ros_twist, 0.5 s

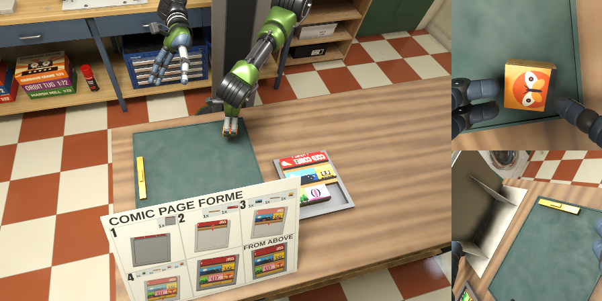R 473 -213 256, 81 -18 -56, -51 -69 -51, 126, tips 0 -75 146, 12 74 147, -12 74 147. L 456 -29 41, 4 0 -100, -100 8 -4, 48, tips 0 33 129, 12 -32 131, -12 -32 131. Base. Camera 1066 -62 794, -56 2 -83, -2 100 4

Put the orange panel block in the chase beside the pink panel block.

right_twist: {linear: {x: 0.000, y: 0.000, z: 0.000}, angular: {x: 0.00, y: 0.00, z: 0.00}}
right_gripper: {position: 0.126}
right_thumb: {thumb_x: 0.000, thumb_y: 0.000, thumb_z: 0.000}
right_index: {index_x: 0.000, index_y: 0.000, index_z: 0.000}
right_middle: {middle_x: 0.000, middle_y: 0.000, middle_z: 0.000}
left_twist: {linear: {x: -0.001, y: -0.002, z: -0.016}, angular: {x: -0.01, y: 0.02, z: 0.00}}
left_gripper: {position: 0.048}
left_thumb: {thumb_x: 0.000, thumb_y: 0.000, thumb_z: 0.000}
left_index: {index_x: 0.000, index_y: 0.000, index_z: 0.000}
left_middle: {middle_x: 0.000, middle_y: 0.000, middle_z: 0.000}
cmd_vel: {linear: {x: 0.000, y: 0.000}, angular: {z: 0.000}}
